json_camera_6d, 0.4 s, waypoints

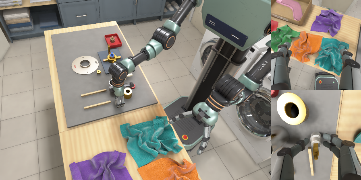R -98 60 1086, -8 62 78, 36 75 -56, 36, tips 0 -26 145, 12 27 147, -12 26 147. L 193 171 734, -51 77 38, -62 -64 46, 126, tips 0 75 145, 12 -74 147, -12 -74 147. Base. Camera 933, 7 -62 -78
{"right": {"position": [-0.098, 0.060, 1.086], "rotation": [0.930, -0.235, 0.281, 0.358, 0.745, -0.563], "gripper": 0.036, "thumb": [0.000, -0.026, 0.145], "index": [0.012, 0.027, 0.147], "middle": [-0.012, 0.026, 0.147]}, "left": {"position": [0.193, 0.171, 0.734], "rotation": [-0.597, 0.004, -0.802, -0.617, -0.641, 0.456], "gripper": 0.126, "thumb": [0.000, 0.075, 0.145], "index": [0.012, -0.074, 0.147], "middle": [-0.012, -0.074, 0.147]}, "base": [0.000, 0.000, 0.000]}

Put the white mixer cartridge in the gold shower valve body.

{"right": {"position": [-0.098, 0.063, 1.090], "rotation": [0.930, -0.234, 0.283, 0.358, 0.745, -0.563], "gripper": 0.025, "thumb": [0.000, -0.024, 0.145], "index": [0.012, 0.019, 0.147], "middle": [-0.012, 0.019, 0.147]}, "left": {"position": [0.193, 0.171, 0.734], "rotation": [-0.602, 0.010, -0.798, -0.618, -0.639, 0.458], "gripper": 0.126, "thumb": [0.000, 0.075, 0.145], "index": [0.012, -0.074, 0.147], "middle": [-0.012, -0.074, 0.147]}, "base": [0.000, 0.000, 0.000]}
